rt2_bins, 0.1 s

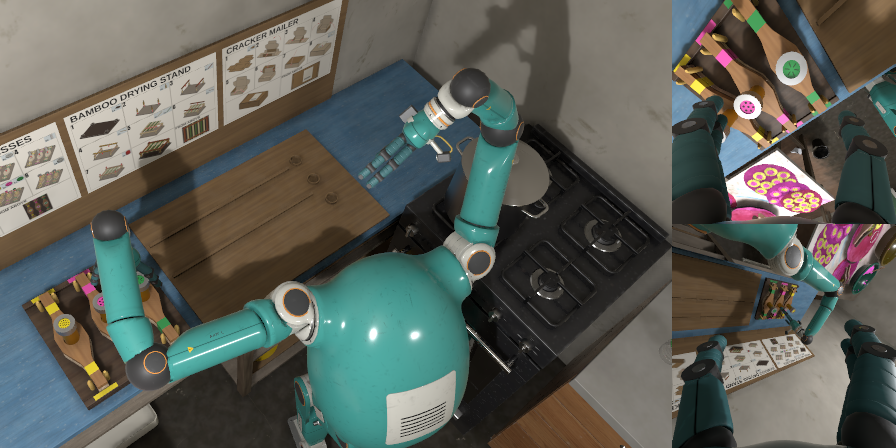R 181 37 636, 0 67 -75, -64 57 51, 126, tips 0 -75 146, 12 74 147, -12 74 147. L 311 550 220, 0 -1 -100, -41 -91 1, 126, tips 0 72 147, 12 -74 147, -12 -74 147. Base. Camera -459 524 1600, 46 -31 -83, -37 -92 13

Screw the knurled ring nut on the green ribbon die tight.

0 128 128 128 128 128 128 0 128 128 128 128 128 128 128 128 128 124 131 132 128 128 159 0 128 129 128 128 128 128 128 128 128 128 128 128
